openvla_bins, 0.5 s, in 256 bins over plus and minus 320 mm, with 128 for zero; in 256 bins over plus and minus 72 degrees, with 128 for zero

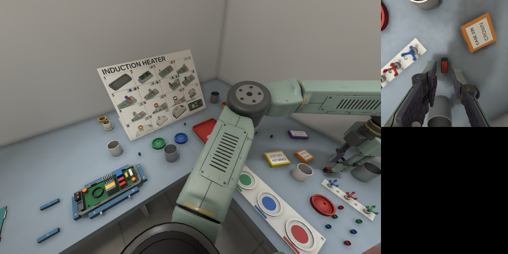R 492 119 475, 0 73 68, 9 -68 73, 24. Base. Camera 467, 0 -73 -68

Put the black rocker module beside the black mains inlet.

129 135 135 128 128 128 52 128 128 128
